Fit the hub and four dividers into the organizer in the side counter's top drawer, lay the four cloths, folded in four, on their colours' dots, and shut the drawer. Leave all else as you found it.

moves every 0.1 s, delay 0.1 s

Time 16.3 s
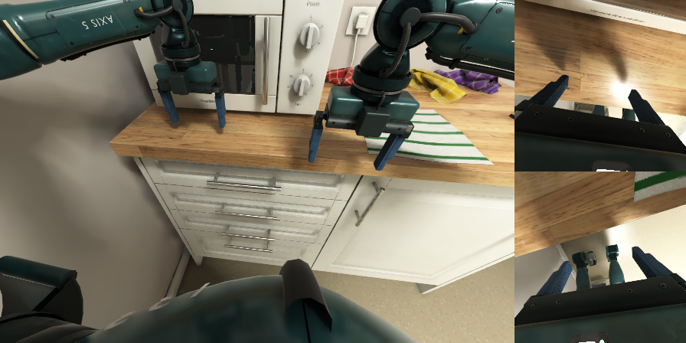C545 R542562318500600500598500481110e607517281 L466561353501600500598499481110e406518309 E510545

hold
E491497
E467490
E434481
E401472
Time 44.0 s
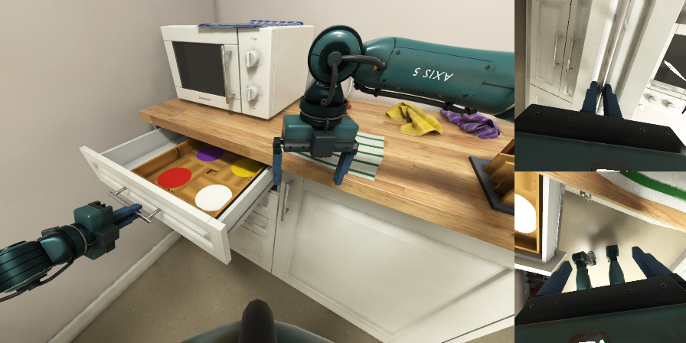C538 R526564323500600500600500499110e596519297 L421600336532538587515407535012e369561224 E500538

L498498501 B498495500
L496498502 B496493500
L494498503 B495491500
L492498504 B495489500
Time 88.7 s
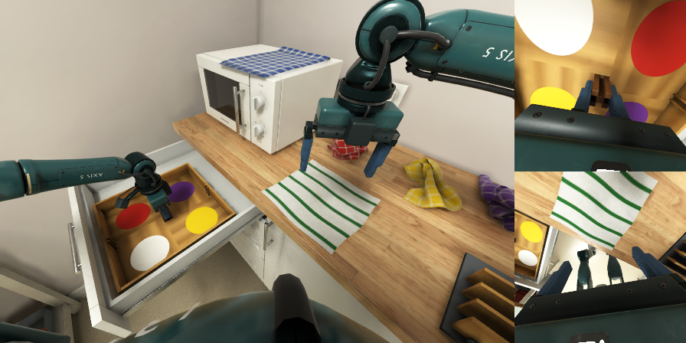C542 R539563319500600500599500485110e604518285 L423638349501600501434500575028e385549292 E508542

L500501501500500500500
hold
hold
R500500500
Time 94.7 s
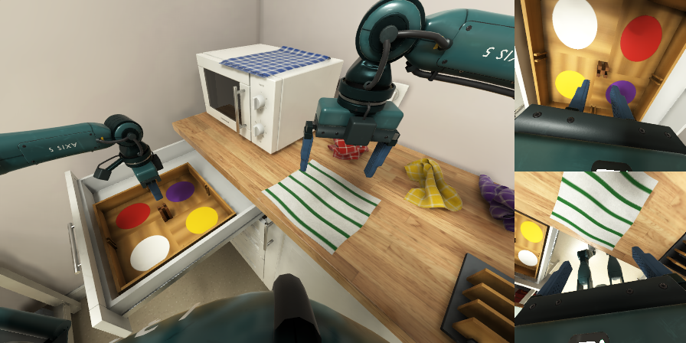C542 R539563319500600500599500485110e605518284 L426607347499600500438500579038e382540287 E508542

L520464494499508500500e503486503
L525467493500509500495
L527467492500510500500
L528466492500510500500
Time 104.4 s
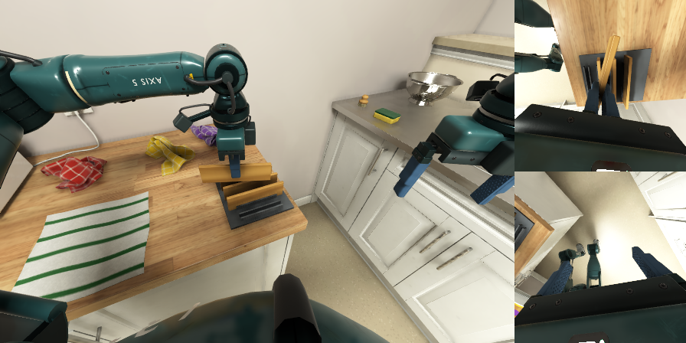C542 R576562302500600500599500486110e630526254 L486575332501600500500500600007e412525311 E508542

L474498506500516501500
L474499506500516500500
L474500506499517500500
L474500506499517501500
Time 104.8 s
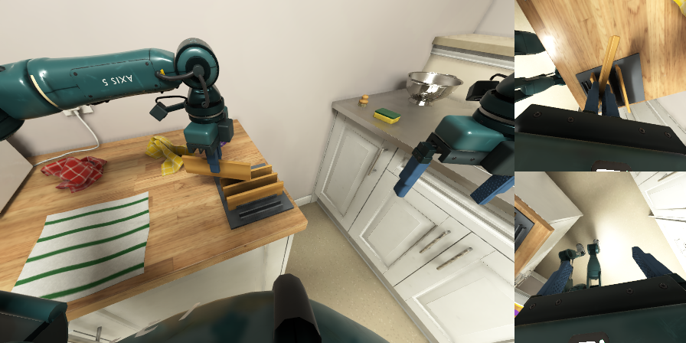C542 R576562302500600500599500486110e629526254 L477574334500600500521500598007e406526308 E508542

L474500506500516501500
L473499506500516500500
L473499506500517500500
L473499506500517501500
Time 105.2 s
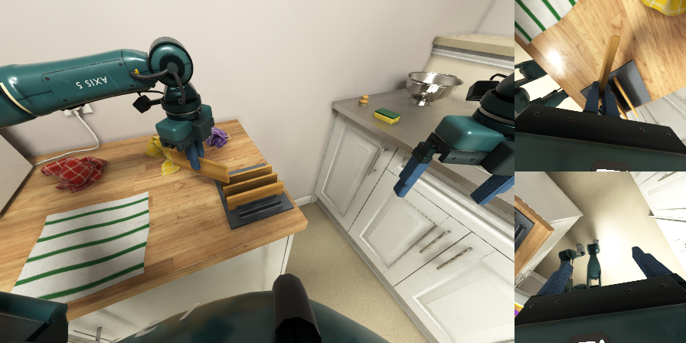C542 R576562302500600500599500486110e630526254 L464574337500600500547500588007e396529302 E508542

L474500506500516501500
L474499506500516500500
L475499506500516500500
L480499504500513501500
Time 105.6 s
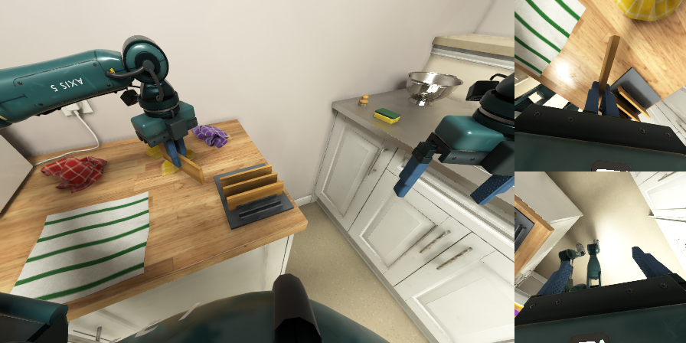C542 R576562302500600500599500486110e630526254 L454574339500600500565500576007e392530298 E508542

L486500503500509501500
L493500502
L498500501500502500500
L500500500
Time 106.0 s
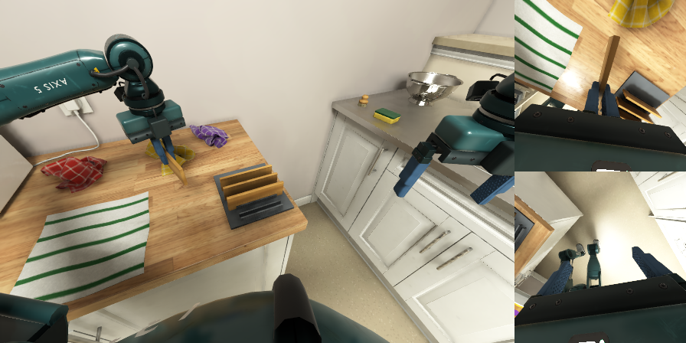C542 R576562302500600500599500486110e630526254 L448573341500600500575500566007e389531295 E508542

hold
hold
B500500504
B500500511
B500500520
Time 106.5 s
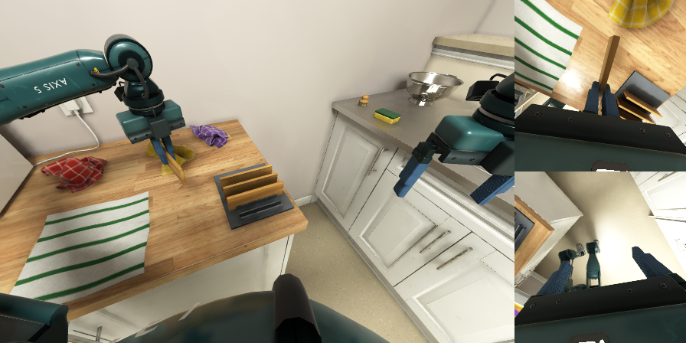C542 R576562302500600500599500486110e629526254 L448573341500600500575500566007e389531295 E508542

B500500529
B500500537
B500500544
B500500550
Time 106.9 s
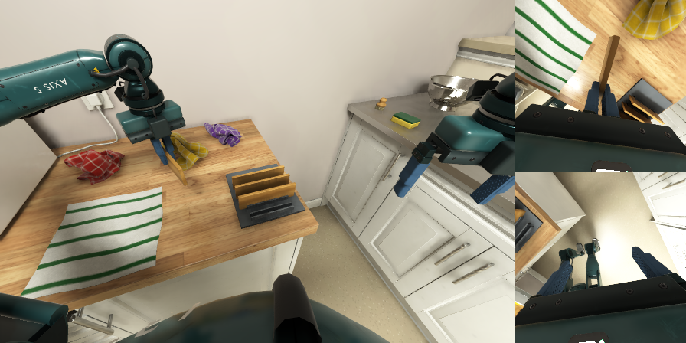C542 R576562302500600500599500486110e629526256 L448573341500600500575500566007e387531293 E508542

B500500557
B500500565
B500500569
B500500575
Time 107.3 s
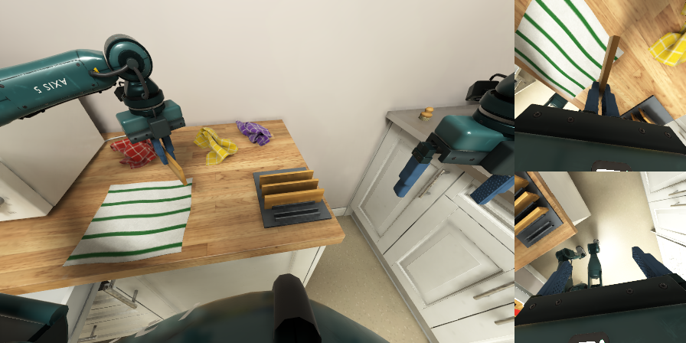C542 R576562302500600500599500486110e629526257 L448573341500600500575500566007e387531292 E508542

B500500577
B500500580
B500500583
B500500585
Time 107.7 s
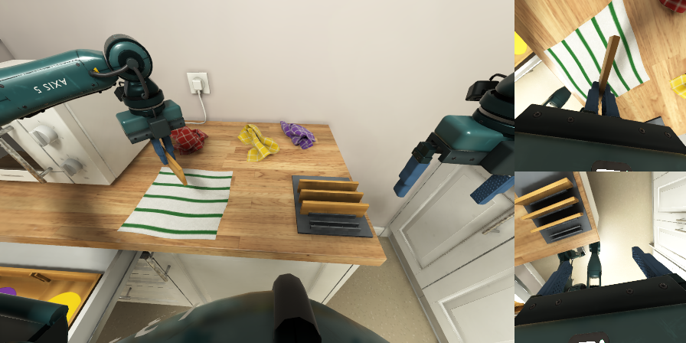C542 R576562302500600500599500486110e628526258 L448573341500600500575500566007e386531292 E508542

B500500585
B500500585
B500500584
B500500582
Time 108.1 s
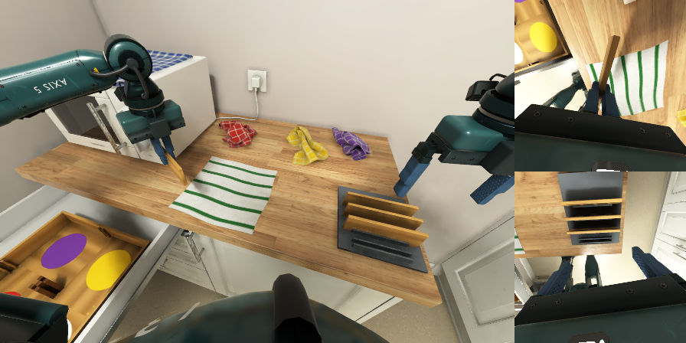C542 R576562302500600500599500486110e629526254 L448573341500600500575500566007e389531295 E508542

B500500579
B500500574
B500500569
B500500565
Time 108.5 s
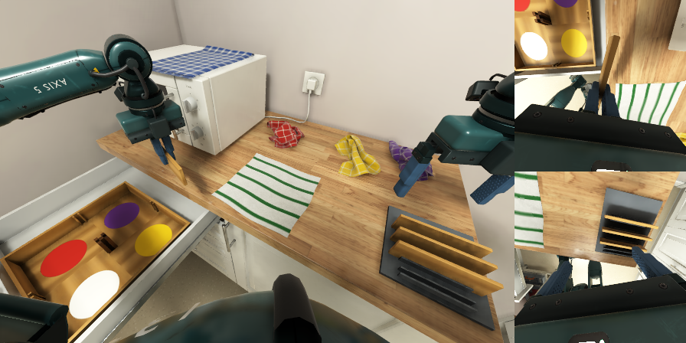C542 R576562302500600500599500486110e629526257 L448573341500600500575500566007e387531292 E508542

B500500558
B500500552
B500500544
B500500537
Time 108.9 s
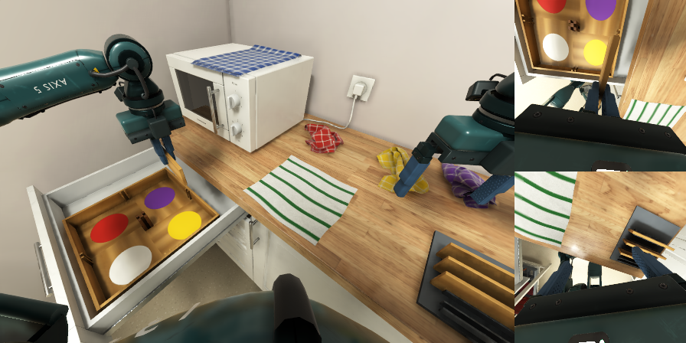C542 R576562302500600500599500486110e629526255 L448573341500600500575500566007e388531294 E508542

B500500530
B500500522
B500500513
hold
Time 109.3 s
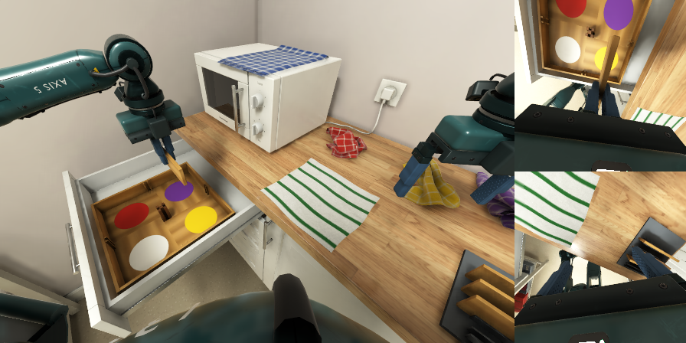C542 R576562302500600500599500486110e630526254 L448573341500600500575500566007e389531295 E508542

hold
L499501501
L493506504
L486513508
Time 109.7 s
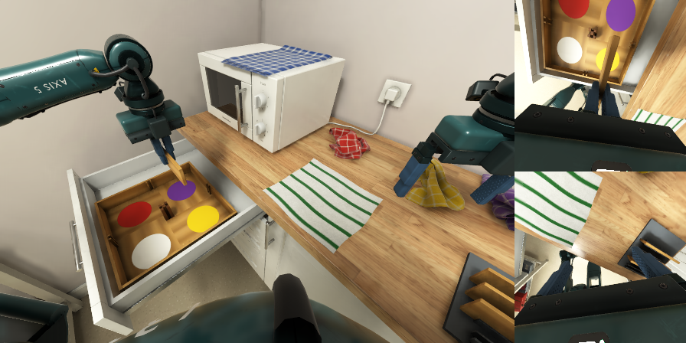C542 R576562302500600500599500486110e629526254 L448573341500600500575500566007e389531295 E508542

L478520513
L473525517
L471527518
L471527518500501500500
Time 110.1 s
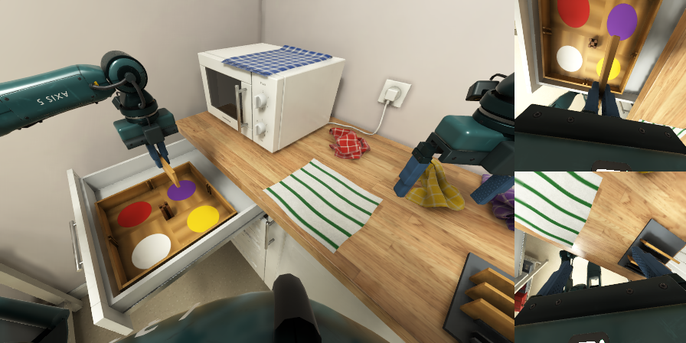C542 R576562302500600500599500486110e630526254 L440581346500600500575500566007e386535293 E508542

L471527518
L470527518
L470527518
L471527518
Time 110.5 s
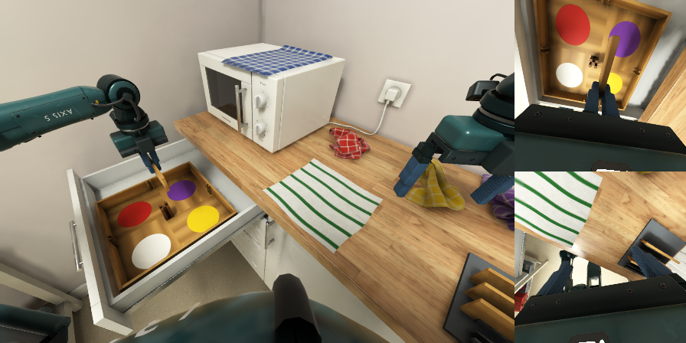C542 R576562302500600500599500486110e630526254 L427593354500600500576500565007e385539291 E508542

L472529517
L475531516500500501500
L481535513
L486537510
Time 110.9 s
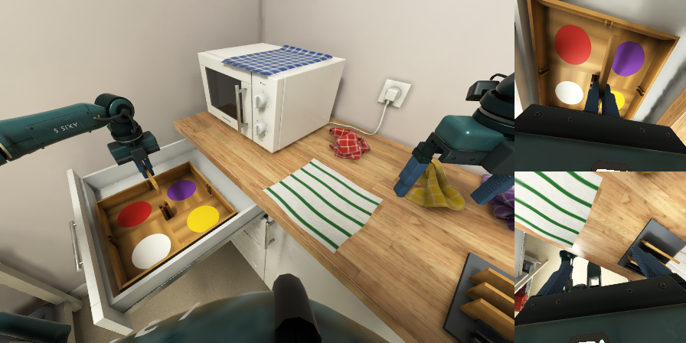C542 R576562302500600500599500486110e630526254 L414607362500600500576500565007e386544293 E508542

L491532507
L494522505e505505505
L498511503
hold
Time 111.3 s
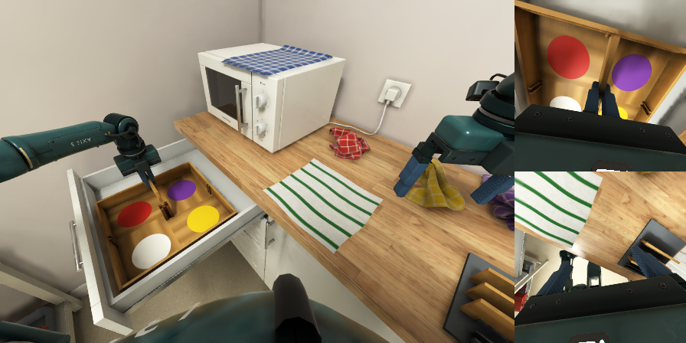C542 R576562302500600500599500486110e630526253 L411620365500600500576500565007e388548295 E508542

hold
hold
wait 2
L499499500
hold
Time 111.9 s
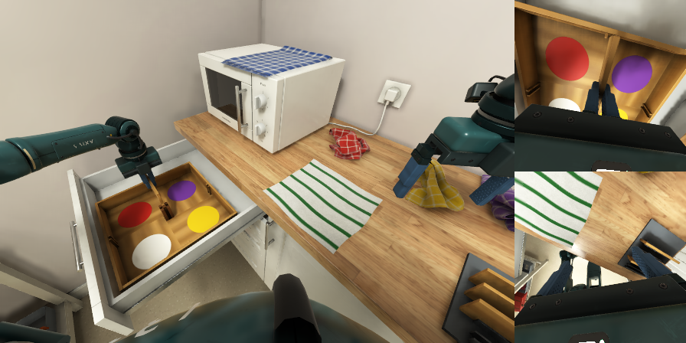C542 R576562302500600500599500486110e630526253 L411620365500600500576500565007e388548295 E508542

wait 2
L499501500
L498502501500501499500
L498502502
L498502502500500499500
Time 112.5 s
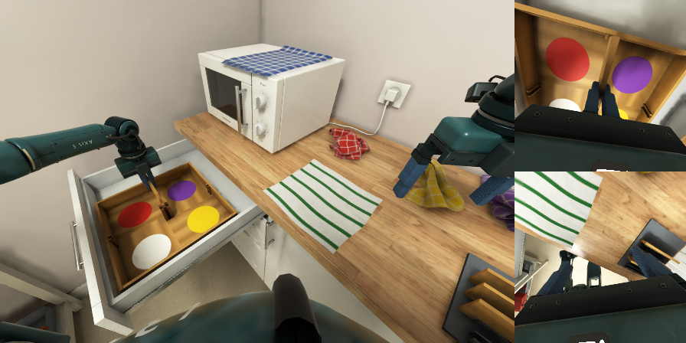C542 R576562302500600500599500486110e630526254 L410621366501600500576499565007e388548295 E508542

hold
hold
hold
L500501500
L500503500
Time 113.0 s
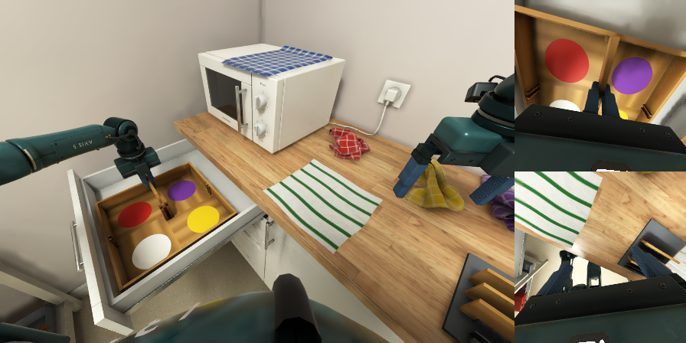C542 R576562302500600500599500486110e630526254 L410621366501600500576499565007e388548295 E508542

L500505500
L500506500
L500506500
L500505500
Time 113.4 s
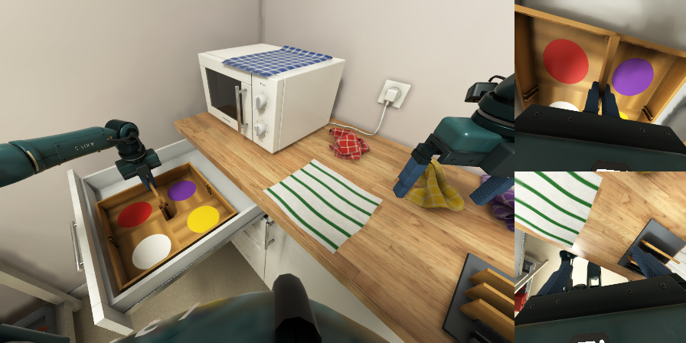C542 R576562302500600500599500486110e630526253 L410623366501600500576499565007e389549295 E508542

L501505500
L501505500
L500506500
L500506500
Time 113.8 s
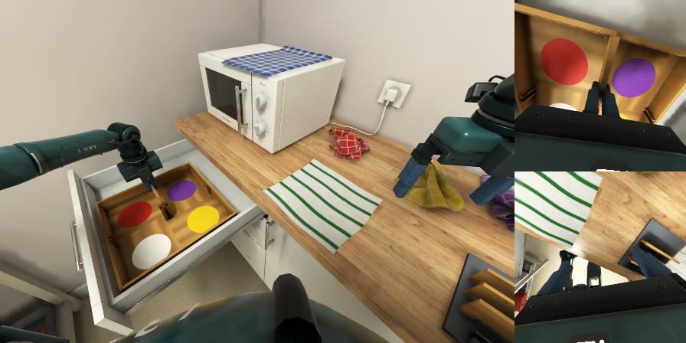C542 R576562302500600500599500486110e630526253 L410626366501600500576499565007e389550296 E508542

L500505500
L500505500
L500506500
L500506500
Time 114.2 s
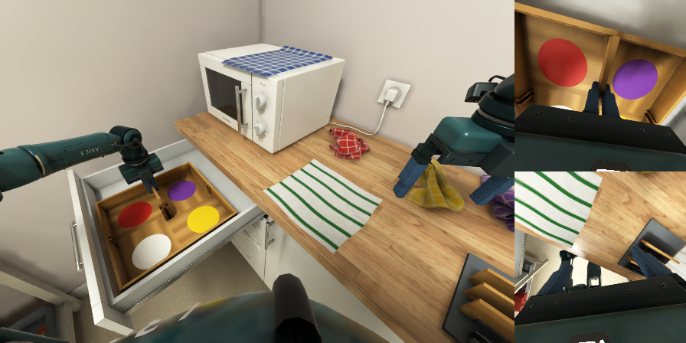C542 R576562302500600500599500486110e630526254 L410628366501600500576499565007e390551296 E508542

L500505500
L500505500
L500505500
L500505500
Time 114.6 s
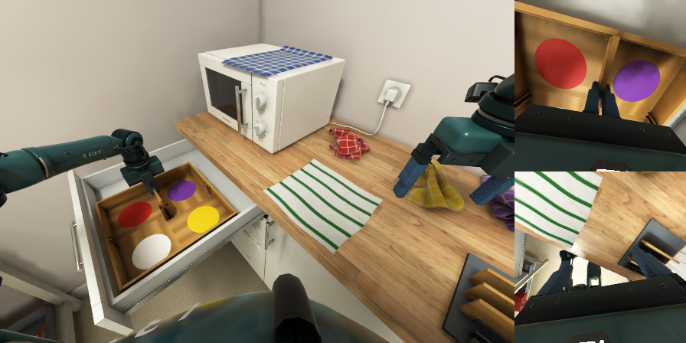C542 R576562302500600500599500486110e630526254 L410630366501600500576499565007e390552297 E508542

L500505500
L500506500
L500506500
L500505500
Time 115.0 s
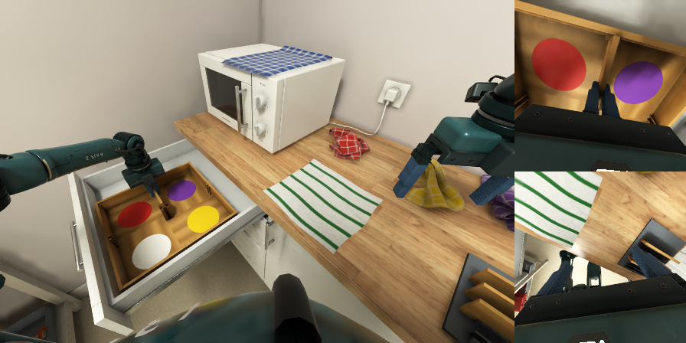C542 R576562302500600500599500486110e630526254 L410633366501600500576499565007e391553297 E508542

L500505500
L500505500
L500505500
L500505500
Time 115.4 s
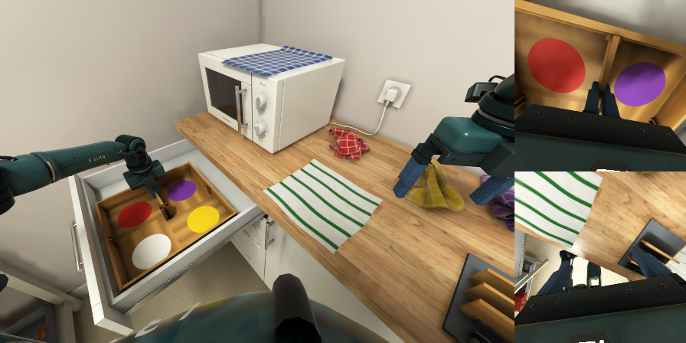C542 R576562302500600500599500486110e630526253 L410635366501600500576499565007e391554297 E508542

L500506500
L500506500
L500505500
L501505500
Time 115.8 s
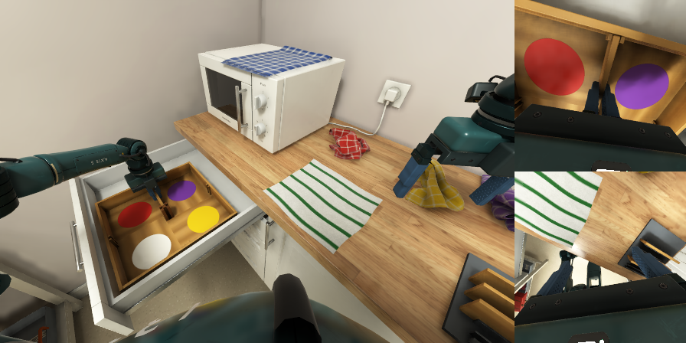C542 R576562302500600500599500486110e630526253 L410638366501600500576499565007e392555298 E508542

L501504500
L500500500
hold
hold
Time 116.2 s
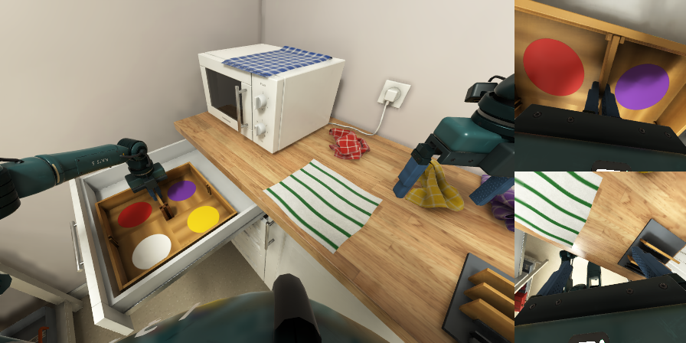C542 R576562302500600500599500486110e630526254 L410638366501600500576499565007e392555298 E508542

hold
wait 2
L500500499500500500523
hold
L500500499499500500500
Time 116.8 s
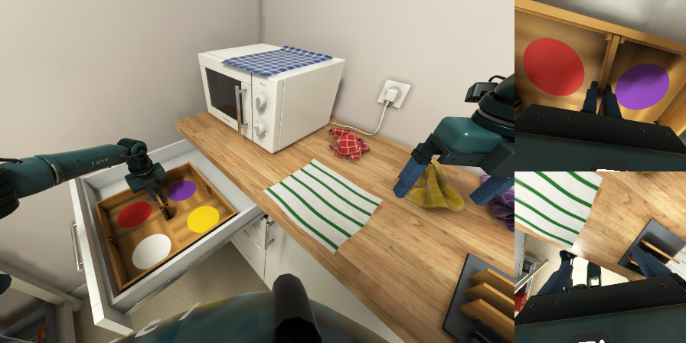C542 R576562302500600500599500486110e630526253 L410638366501600500576499565016e392555297 E508542

L500500500
hold
hold
L500490500
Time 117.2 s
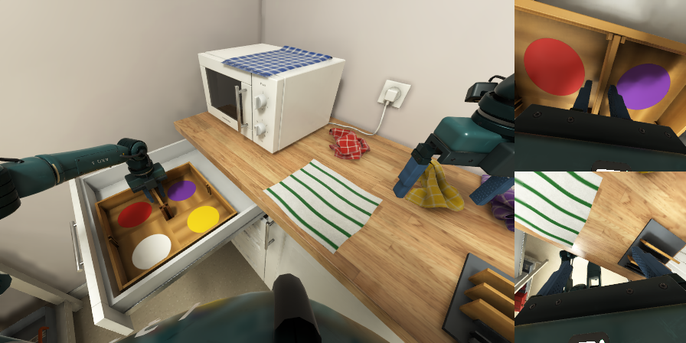C542 R576562302500600500599500486110e630526253 L410638366501600499576500565030e392555298 E508542

L500479500
L500467500
L501461499500499500500
L507460498500495500500
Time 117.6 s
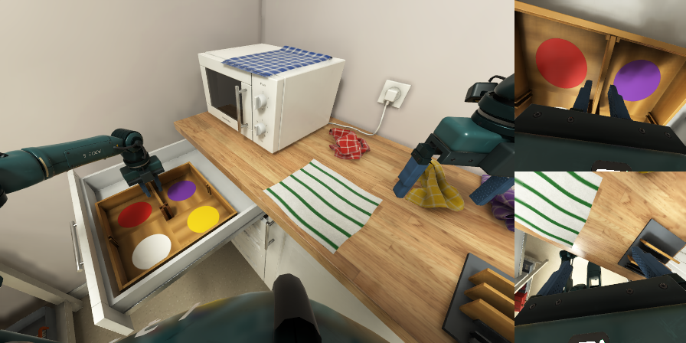C542 R576562302500600500599500486110e630526254 L410625366501600500576499565030e389550296 E508542

L514463495500491500500
L521467492500487500500
L525469490500484500500
L526470490500484500500
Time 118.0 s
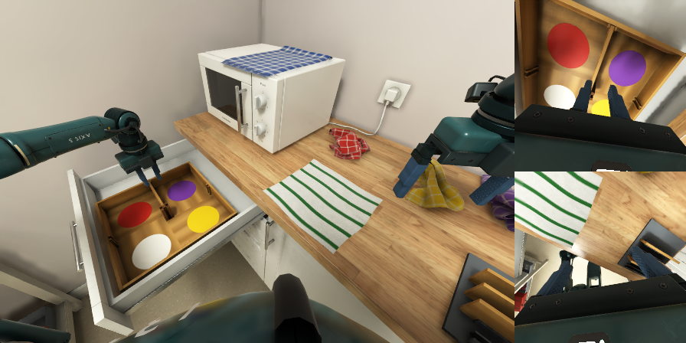C542 R576562302500600500599500486110e630526254 L417612363501600500565499576030e387546294 E508542

L526470490500484500500
L527470490500483500500
L527469489500483500500
Re500500500 L527470489499484500500e504487505
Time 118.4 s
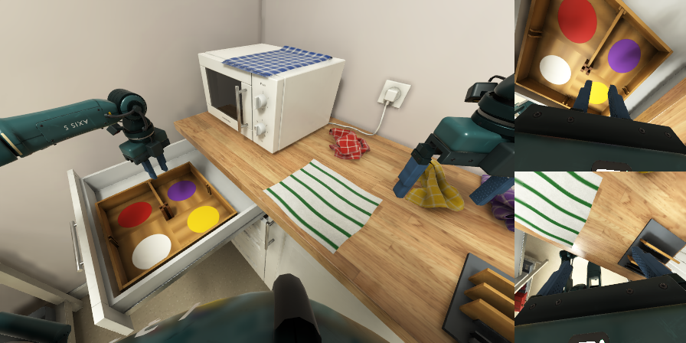C542 R576562302500600500599500486110e630526254 L428599359500600500545499589030e387543294 E508542

L527470490499484500500
L526474490500483500500
L526479490500483500500
L527484489500483499500
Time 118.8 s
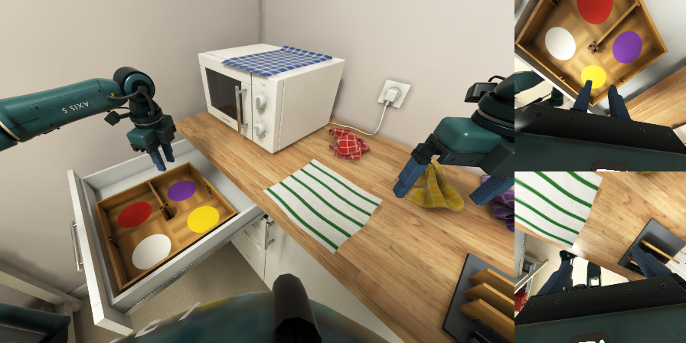C542 R576563302500600500599500486110e630526254 L440586353500600500519500598030e390537297 E508542

L527487489500484499500
L526488490500484500500
L526488490500483500500
L526488490500483500500
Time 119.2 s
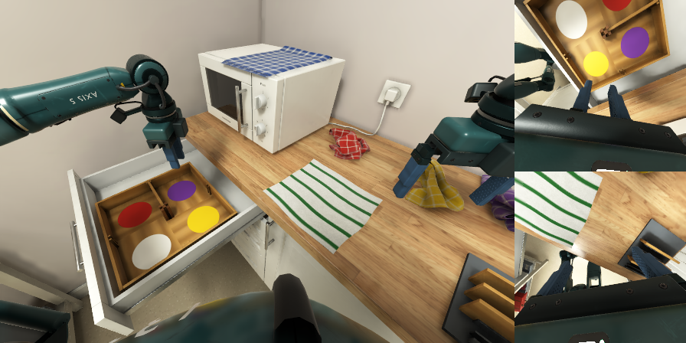C542 R576563302500600500599500486110e630526254 L450582349500600500498500600030e393536300 E508542

L527488489500484499500
L527488489500484499500
L525488490500484500500e512490508
L520491492500487500500
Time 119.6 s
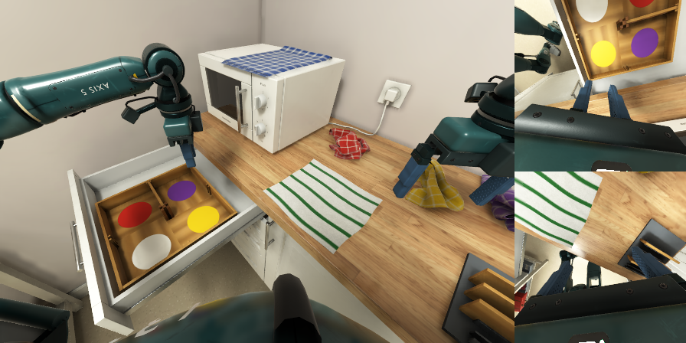C542 R576563302500600500599500486110e630526254 L463576344500600500471500596030e399532304 E508542

L515494494500491500500
L507497497
hold
hold
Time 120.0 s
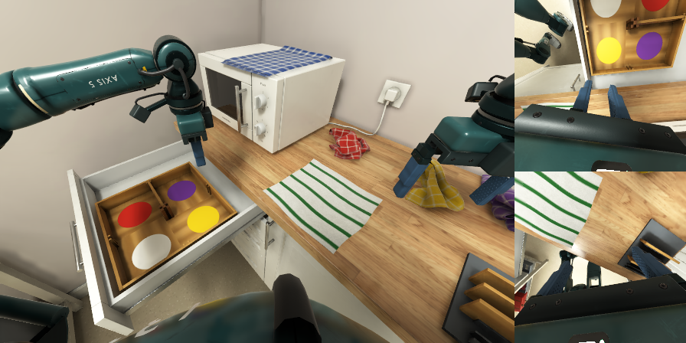C542 R576562302500600500599500486110e630526254 L466574342500600500464500593030e401530306 E508542

hold
hold
hold
L500501501
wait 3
